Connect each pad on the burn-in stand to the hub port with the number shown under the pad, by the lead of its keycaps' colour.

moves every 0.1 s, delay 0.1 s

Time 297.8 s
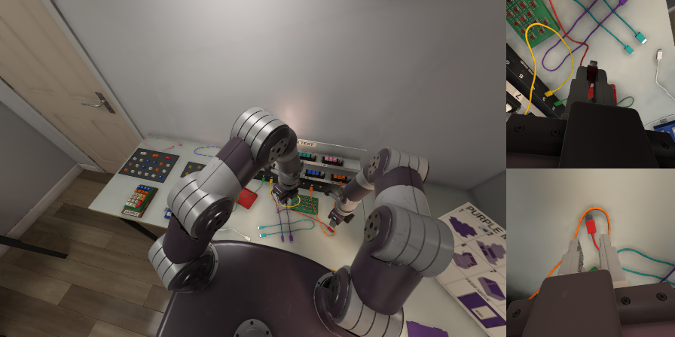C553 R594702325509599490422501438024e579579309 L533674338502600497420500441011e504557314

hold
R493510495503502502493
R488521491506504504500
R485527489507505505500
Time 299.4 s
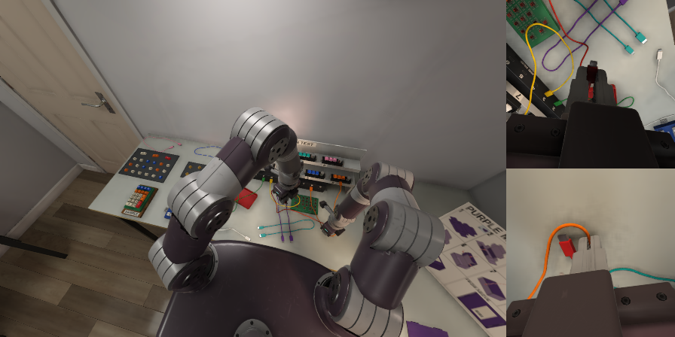C553 R588719321501600501418501442002e582594311 L533674338502600497420500441011e504558314

R515483507500490500500
R517489508500489500500
R517495508500490500500
R517497509500490500500
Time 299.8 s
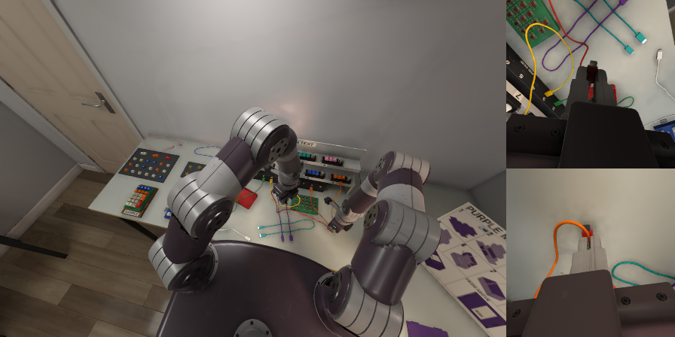C553 R595714324500600501427501431002e589587314 L533674338502600497420500441011e504557314

R517498508500490499500
R516499508500491499500
R516500509501491500500
R516503509501491500500
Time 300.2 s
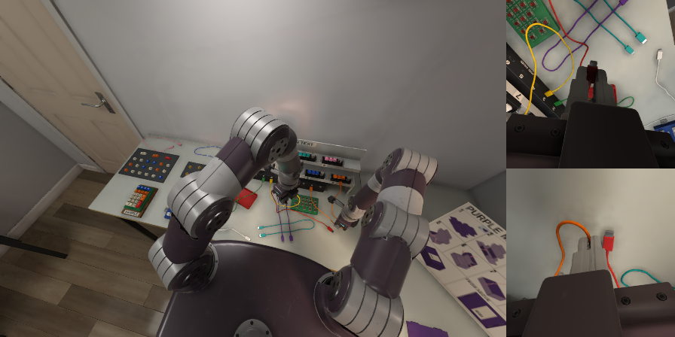C553 R602714327502600500438501422002e594587316 L533674338502600497420500441011e504557314

R515508508500492501500
R513512507500492501500
R509513505501494500500
R506511503501496500500
